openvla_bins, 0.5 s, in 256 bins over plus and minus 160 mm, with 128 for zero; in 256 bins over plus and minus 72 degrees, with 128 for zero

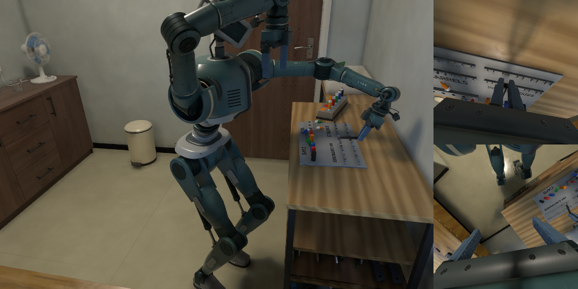R 181 -233 980, 5 89 45, 57 -40 72, 110. L 616 -31 1355, -33 80 50, -21 45 -87, 10. Base. Camera 1486, -5 -89 -45

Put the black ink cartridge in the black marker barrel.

128 128 128 128 128 128 255 127 117 123 128 128 128 0 128 128 128
